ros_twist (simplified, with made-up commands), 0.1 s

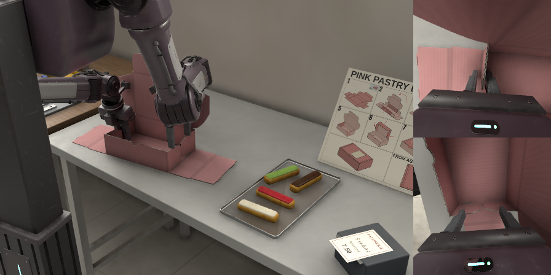R 423 -90 82, 1 0 -100, 100 -5 1, 79. L 454 145 24, 26 -2 -97, -4 -100 1, 21. Base. Camera -762 -818 836, 77 41 -48, 46 -89 -2

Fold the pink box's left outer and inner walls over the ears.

right_twist: {linear: {x: 0.000, y: 0.000, z: 0.000}, angular: {x: 0.00, y: 0.00, z: 0.00}}
right_gripper: {position: 0.080}
left_twist: {linear: {x: -0.019, y: 0.006, z: 0.119}, angular: {x: -0.01, y: -0.03, z: -0.01}}
left_gripper: {position: 0.050}
cmd_vel: {linear: {x: 0.000, y: 0.000}, angular: {z: 0.00}}
